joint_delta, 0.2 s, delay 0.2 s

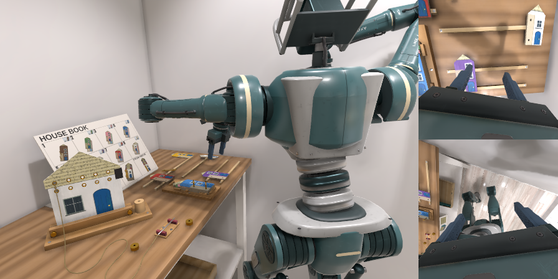R joints -17 143 57 131 -35 75 -111, 250 -131 307, 0 0 -100, 0 -100 0, 110. L joints 87 63 -97 131 -111 89 -67, 372 263 83, 17 18 -97, 70 -72 -1, 68. Torso joints 377. Base. Camera -634 365 438, 96 -7 -27, -9 -99 -5

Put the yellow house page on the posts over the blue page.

R491491523486501526507500 L500502501472502493481503 B500500500
